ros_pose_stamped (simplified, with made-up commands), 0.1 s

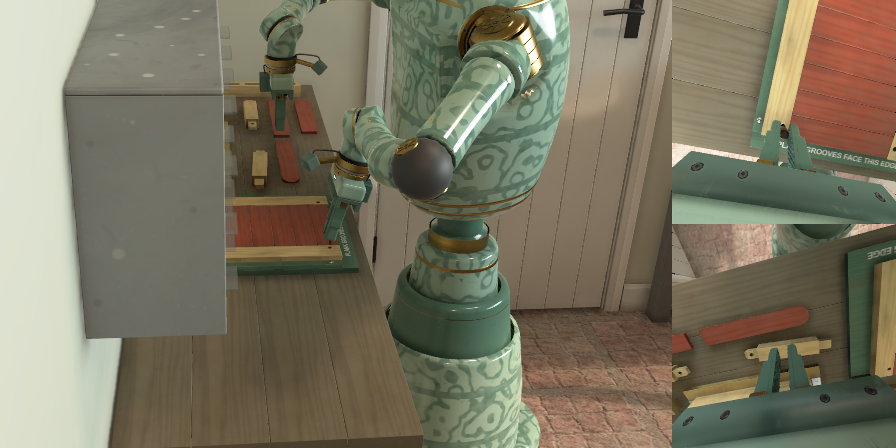R 326 -274 115, 0 0 -100, 14 99 0, 12. L 324 145 59, 25 -5 -97, -15 -99 1, 12. Base. Camera 777 1682 867, -26 -86 -44, -96 27 4
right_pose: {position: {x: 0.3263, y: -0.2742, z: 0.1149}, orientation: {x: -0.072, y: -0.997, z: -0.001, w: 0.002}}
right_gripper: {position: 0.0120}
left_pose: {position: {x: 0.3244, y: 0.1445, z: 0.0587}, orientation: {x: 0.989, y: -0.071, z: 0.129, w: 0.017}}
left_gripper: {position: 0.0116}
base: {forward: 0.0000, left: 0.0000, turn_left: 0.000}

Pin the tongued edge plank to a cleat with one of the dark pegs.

right_pose: {position: {x: 0.3264, y: -0.2742, z: 0.1147}, orientation: {x: -0.072, y: -0.997, z: 0.000, w: 0.002}}
left_pose: {position: {x: 0.3248, y: 0.1445, z: 0.0563}, orientation: {x: 0.989, y: -0.072, z: 0.129, w: 0.017}}
left_gripper: {position: 0.0002}
base: {forward: 0.0000, left: 0.0001, turn_left: 0.000}
